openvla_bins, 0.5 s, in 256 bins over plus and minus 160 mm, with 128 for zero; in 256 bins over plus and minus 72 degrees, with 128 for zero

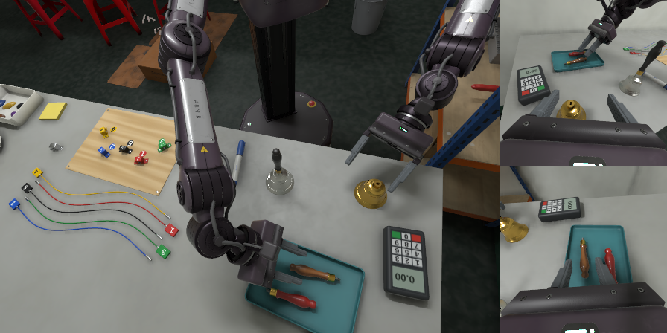R 96 203 520, 78 44 44, -26 87 -42, 44. L 264 14 560, -55 82 18, -71 -57 42, 92. Camera 618, -15 -47 -87

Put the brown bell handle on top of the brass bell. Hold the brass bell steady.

134 140 147 128 128 128 101 144 150 142 128 128 128 195
